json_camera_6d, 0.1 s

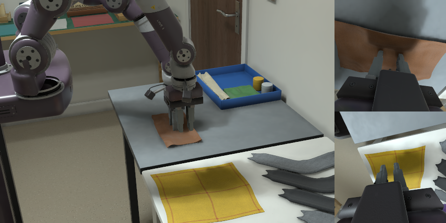R 51 41 1336, 4 90 44, 97 -15 20, 19. L 27 44 1634, 5 90 43, 25 40 -88, 34. Base. Camera 766, -5 -90 -43
{"right": {"position": [0.051, 0.041, 1.336], "rotation": [-0.244, -0.415, 0.877, 0.969, -0.145, 0.201], "gripper": 0.019}, "left": {"position": [0.027, 0.044, 1.634], "rotation": [0.968, -0.151, 0.201, 0.246, 0.401, -0.883], "gripper": 0.034}, "base": [0.000, 0.000, 0.000]}

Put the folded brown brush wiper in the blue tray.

{"right": {"position": [0.051, 0.041, 1.336], "rotation": [-0.244, -0.415, 0.877, 0.969, -0.145, 0.201], "gripper": 0.019}, "left": {"position": [0.027, 0.047, 1.635], "rotation": [0.968, -0.151, 0.201, 0.246, 0.401, -0.882], "gripper": 0.035}, "base": [0.000, 0.000, 0.000]}
